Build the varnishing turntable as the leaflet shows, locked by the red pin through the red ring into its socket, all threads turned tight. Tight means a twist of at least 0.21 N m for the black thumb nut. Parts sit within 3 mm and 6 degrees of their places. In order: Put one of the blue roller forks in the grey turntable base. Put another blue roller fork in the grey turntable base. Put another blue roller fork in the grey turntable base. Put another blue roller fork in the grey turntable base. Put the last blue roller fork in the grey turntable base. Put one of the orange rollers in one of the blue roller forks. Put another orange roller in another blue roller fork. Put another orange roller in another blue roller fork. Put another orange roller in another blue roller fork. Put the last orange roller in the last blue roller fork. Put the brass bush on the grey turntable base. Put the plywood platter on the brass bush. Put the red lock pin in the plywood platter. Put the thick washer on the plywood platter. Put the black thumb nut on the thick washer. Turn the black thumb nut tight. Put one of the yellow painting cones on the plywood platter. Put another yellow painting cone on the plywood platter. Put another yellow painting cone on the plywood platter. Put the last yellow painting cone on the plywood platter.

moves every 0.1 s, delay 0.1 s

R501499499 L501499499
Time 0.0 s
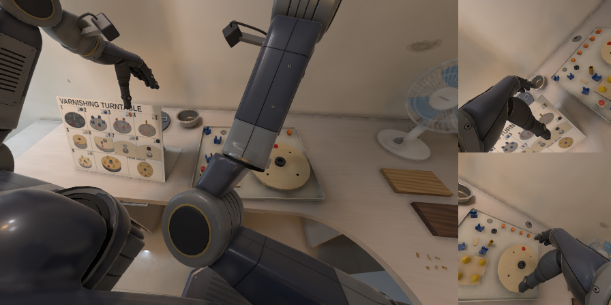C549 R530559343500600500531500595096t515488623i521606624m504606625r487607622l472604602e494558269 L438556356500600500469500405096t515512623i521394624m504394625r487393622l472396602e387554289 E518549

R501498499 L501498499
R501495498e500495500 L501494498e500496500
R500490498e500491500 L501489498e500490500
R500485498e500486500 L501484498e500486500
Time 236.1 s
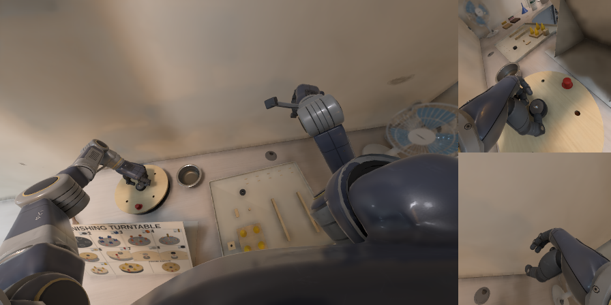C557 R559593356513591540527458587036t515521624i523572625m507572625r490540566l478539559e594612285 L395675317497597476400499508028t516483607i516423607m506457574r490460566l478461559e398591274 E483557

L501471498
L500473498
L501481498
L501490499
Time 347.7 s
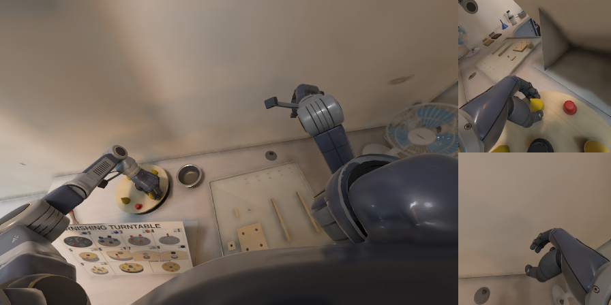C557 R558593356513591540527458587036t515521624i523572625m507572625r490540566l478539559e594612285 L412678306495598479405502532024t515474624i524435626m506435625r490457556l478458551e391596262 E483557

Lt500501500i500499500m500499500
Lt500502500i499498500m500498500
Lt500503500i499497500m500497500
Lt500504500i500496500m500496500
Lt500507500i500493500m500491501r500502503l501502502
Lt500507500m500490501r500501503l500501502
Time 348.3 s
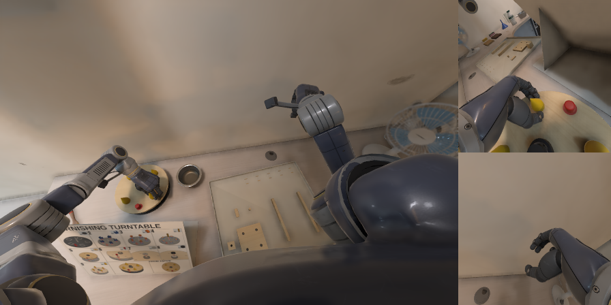C557 R558593356513591540527458587036t515521624i523572625m507572625r490540566l478539559e594612285 L412679306495598479405502532031t515477624i523431626m506432624r490457556l478458551e391596262 E483557

Lt500506500i500496500m500491501r500502506l500502505
Lt500501500m500493501r500500504
Lt500498500r500500503
Lr500500502l501500502
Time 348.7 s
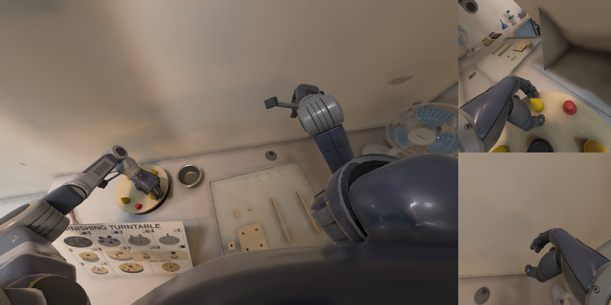C557 R558592356513591540527458587036t515521624i523572625m507572625r490540566l478539559e594612285 L412678306495598479405502532043t515483624i523426626m506424625r490459562l478461556e391596262 E483557

L500499499m500498501r500500502
L500498499r500500502l501500502
L500495499m500499501r500500502l500500502
L500487499m500502500e495492498
L501476499m500503500r500501501e490487496
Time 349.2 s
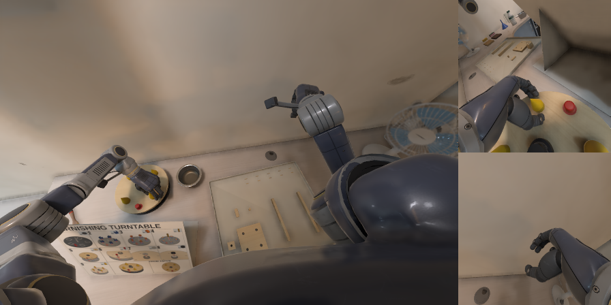C557 R558593356513591540527458587036t515521624i523572625m507572625r490540566l478539559e594612285 L412677306495598479405502532042t515481624i523426626m506422626r490459565l479461559e390594261 E483557

L500463499m500503500e487483492
L499451499e485479490
L494441498e483473489
L487439497e484471489
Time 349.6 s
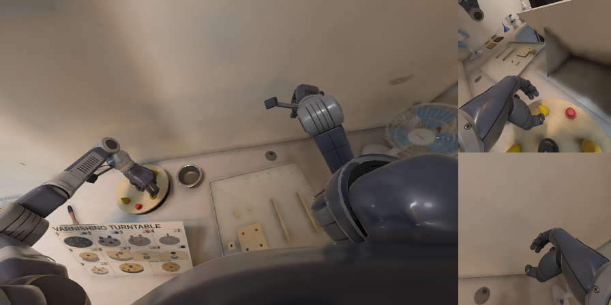C557 R558593356513591540527458587036t515521624i523572625m507572625r490540566l478539559e594612285 L411660306494598479405501532041t515481624i523426626m506425626r490460566l478461559e383585256 E483557

L473446495e487474491
L461458493e490477492
L457480492e494485495
L460498493
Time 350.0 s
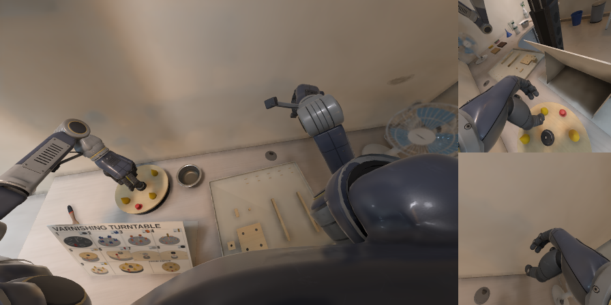C557 R558592356513591540527458587036t515521624i523572625m507572625r490540566l478539559e594612286 L398638304495598479405502532041t515481624i523426626m506425626r490460566l478461559e378575252 E483557

L469507494
L481508496
L492505498
L498501499
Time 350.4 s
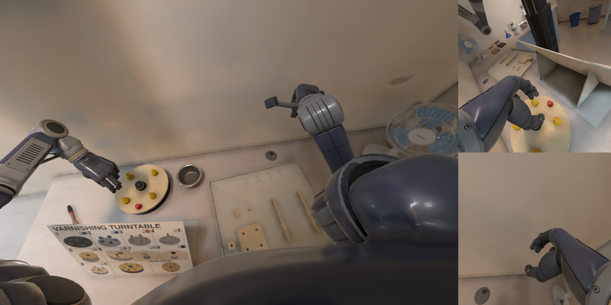C557 R559592356513591540527458587036t515521624i523572625m507572625r490540566l478539559e594612286 L387641302495598479405502532041t515481624i523426626m506425626r490460566l478461559e379576253 E483557

hold
hold
hold
hold
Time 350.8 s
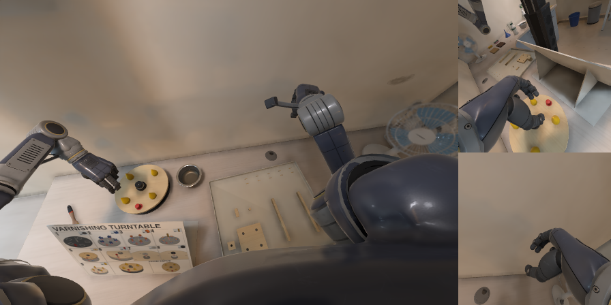C557 R559592356513591540527458587036t515521624i523572625m507572625r490540566l478539559e594612286 L386641302495598479405502532041t515481624i523426626m506425626r490460566l478461559e379576253 E483557

hold
hold
hold
hold
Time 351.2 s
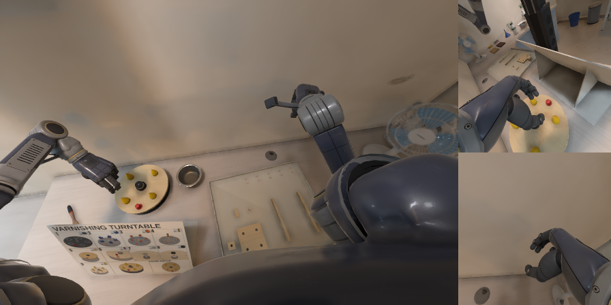C557 R559592356513591540527458587036t515521624i523572625m507572625r490540566l478539559e594612286 L386641302495598479405502532041t515481624i523426626m506425626r490460566l478461559e379576253 E483557

done
